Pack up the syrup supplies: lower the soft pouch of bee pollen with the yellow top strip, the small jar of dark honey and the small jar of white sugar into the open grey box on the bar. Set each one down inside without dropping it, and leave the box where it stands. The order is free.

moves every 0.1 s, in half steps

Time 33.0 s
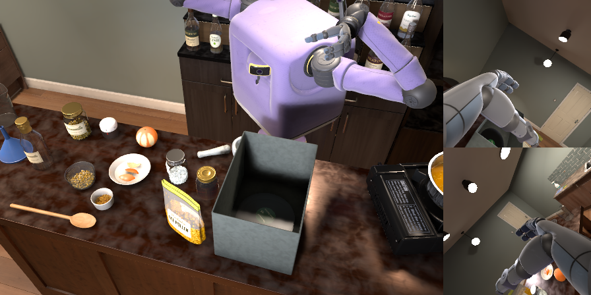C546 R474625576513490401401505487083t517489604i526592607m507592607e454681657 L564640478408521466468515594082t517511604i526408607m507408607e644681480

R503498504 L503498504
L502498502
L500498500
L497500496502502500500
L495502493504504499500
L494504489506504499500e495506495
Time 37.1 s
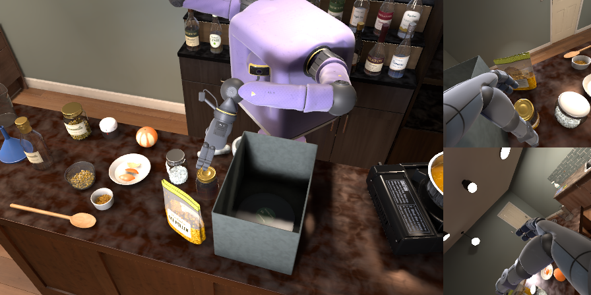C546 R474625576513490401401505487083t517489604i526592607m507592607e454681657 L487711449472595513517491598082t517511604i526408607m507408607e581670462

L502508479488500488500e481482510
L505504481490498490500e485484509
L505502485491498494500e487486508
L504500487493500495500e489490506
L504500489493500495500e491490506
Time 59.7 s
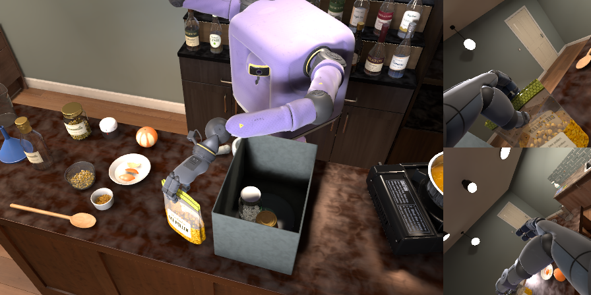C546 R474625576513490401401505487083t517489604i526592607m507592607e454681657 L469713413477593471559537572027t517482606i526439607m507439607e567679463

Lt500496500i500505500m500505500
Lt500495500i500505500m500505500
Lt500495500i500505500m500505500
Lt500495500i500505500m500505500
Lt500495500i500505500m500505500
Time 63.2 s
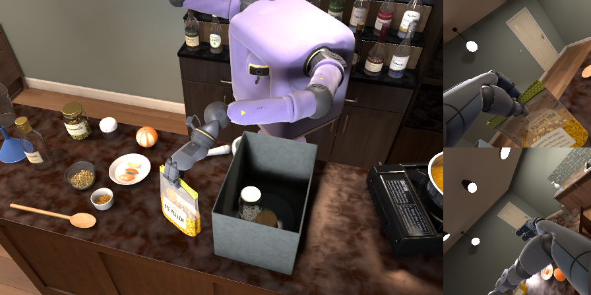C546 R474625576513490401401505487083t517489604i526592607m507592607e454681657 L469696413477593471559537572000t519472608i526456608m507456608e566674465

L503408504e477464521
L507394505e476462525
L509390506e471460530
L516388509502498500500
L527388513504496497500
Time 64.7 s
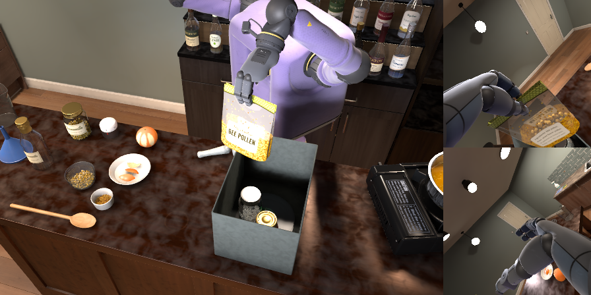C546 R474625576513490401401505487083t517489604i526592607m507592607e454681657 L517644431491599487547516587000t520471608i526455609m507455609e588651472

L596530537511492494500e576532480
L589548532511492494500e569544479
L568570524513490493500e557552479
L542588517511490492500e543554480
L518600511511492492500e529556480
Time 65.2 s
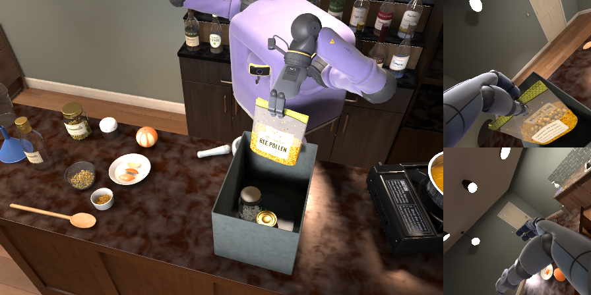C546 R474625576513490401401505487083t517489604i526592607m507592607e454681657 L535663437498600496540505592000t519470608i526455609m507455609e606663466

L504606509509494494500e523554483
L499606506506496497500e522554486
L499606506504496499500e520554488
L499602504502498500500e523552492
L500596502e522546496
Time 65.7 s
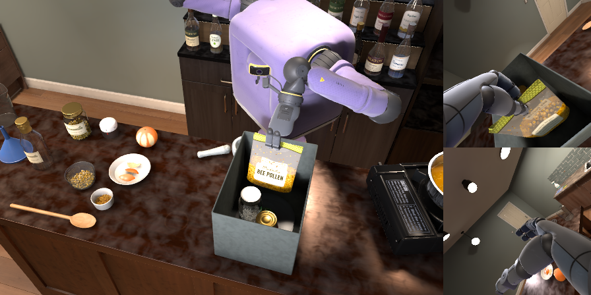C546 R474625576513490401401505487083t517489604i526592607m507592607e454681657 L535693438500600500537500593000t519470608i526455609m507455609e613679462

L500580502
L501562504
L501544504
L502532502
L502522502
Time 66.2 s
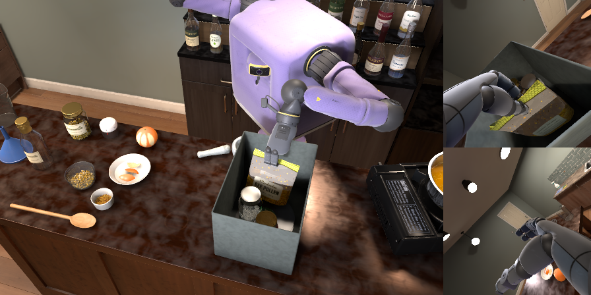C546 R474625576513490401401505487083t517489604i526592607m507592607e454681657 L535708438500600500537500593000t520470608i526455609m507455609e617687462

L501516504
L501508504
hold
L502498502
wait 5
Lt500481495i500509495m500506497
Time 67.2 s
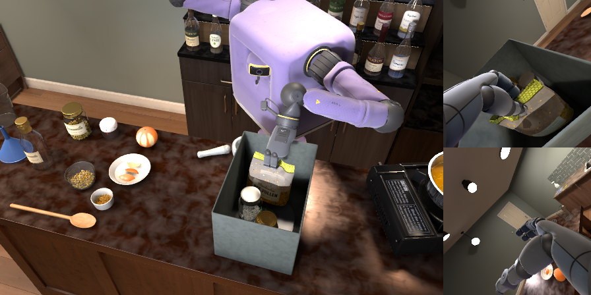C546 R474625576513490401401505487083t517489604i526592607m507592607e454681657 L535710438500600500537500593000t517470608i526455609m507455609e617688462

L502496502t500494498i500498497m500496498
Lt501508498i500487498m500485499
Lt501513498i500485498m500488499
L501496504t500514498i500487499m500487499
L501492504t500508499i500494499m500494499
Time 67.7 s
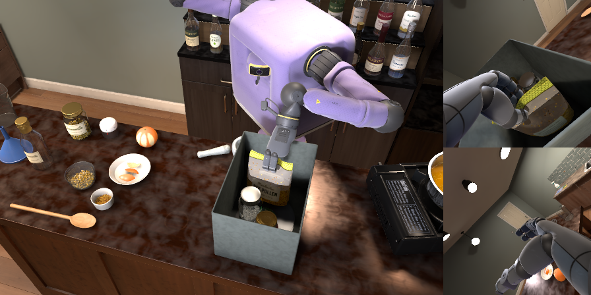C546 R474625576513490401401505487083t517489604i526592607m507592607e454681657 L535710438500600500537500593025t517480606i526439607m507439607e617688462

L501476504
L503454504
L503428504
L503412506t500506500i500495500m500495500
L506402511t500513500i500488500m500488500e480452504
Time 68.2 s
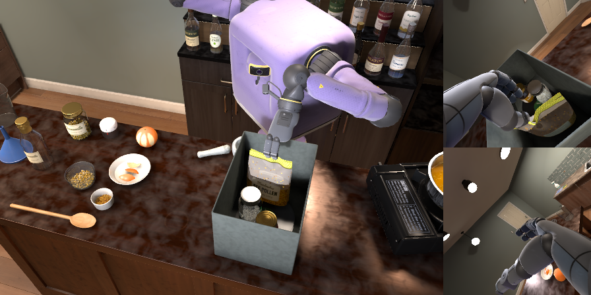C546 R474625576513490401401505487083t517489604i526592607m507592607e454681657 L535694439500600500537500593033t517484605i526435607m507435607e614682462

L512404518e485450507
L518422531
L524446540t500503500
L526472542
L526490540
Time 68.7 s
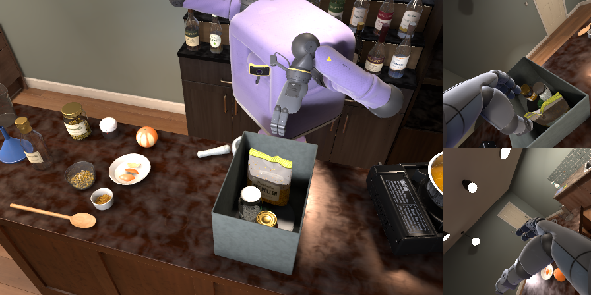C546 R474625576513490401401505487083t517489604i526592607m507592607e454681657 L541679447500600500537500593052t517494605i526426606m507426606e613675464

L520498533
L514498522
L508498513
hold
hold
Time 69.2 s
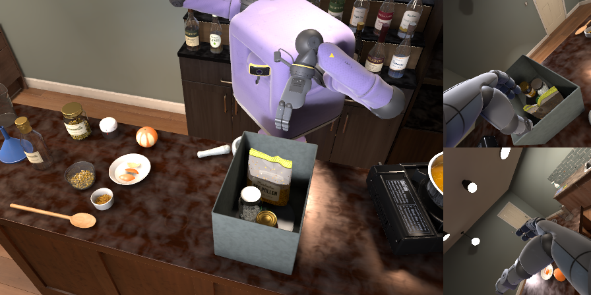C546 R474625576513490401401505487083t517489604i526592607m507592607e454681657 L543679451500600500537500593052t517494606i526426606m507426606e615676464

hold
hold
hold
hold
hold
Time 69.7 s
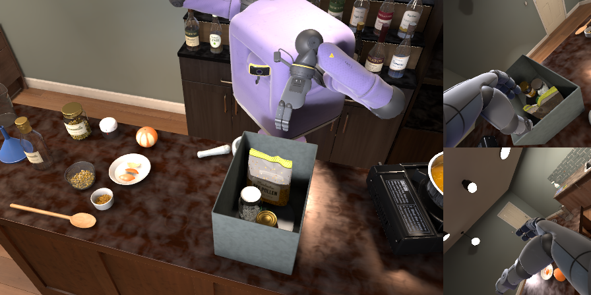C546 R474625576513490401401505487083t517489604i526592607m507592607e454681657 L543679451500600500537500593052t517494606i526426606m507426606e615676464

done
